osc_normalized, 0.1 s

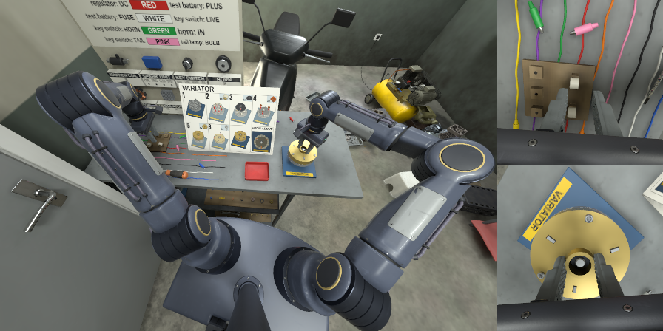R 520 -82 110, 0 0 -100, 54 84 0, 33. L 403 584 92, 0 0 -100, -95 -31 0, 28. Base. Head 17 59. Camera 39 21 676, 50 15 -85, 29 -96 0

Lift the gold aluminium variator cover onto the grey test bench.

[0.003, 0.001, 0.008, 0.000, 0.000, 0.000, 0.52, 0.000, 0.000, 0.000, 0.000, 0.000, 0.000, 0.48, 0.000, 0.000, 0.000, 0.000, 0.000]
